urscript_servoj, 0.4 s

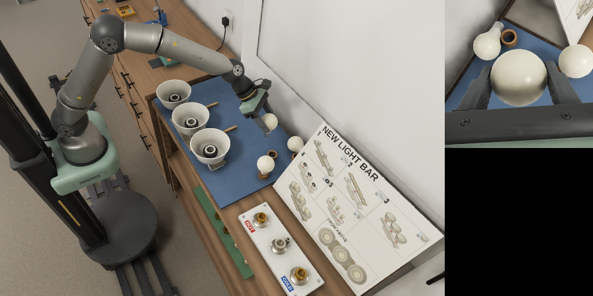R joints 24 30 3 90 -44 31 -116, 636 -328 179, 38 -53 -76, -81 -59 0, 58. Torso joints 475. Base. Camera 147 -887 953, 30 55 -78, 88 -47 1
servoj([0.4248, 0.5199, 0.0482, 1.5752, -0.7712, 0.5485, -2.0176])
rq_move(120)
set_torso([0.475])
set_base([0.000, 0.000, 0.0000])

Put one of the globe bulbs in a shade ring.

servoj([0.2698, 0.3402, 0.0092, 1.8318, -0.8692, 0.5490, -1.8205])
rq_move(132)
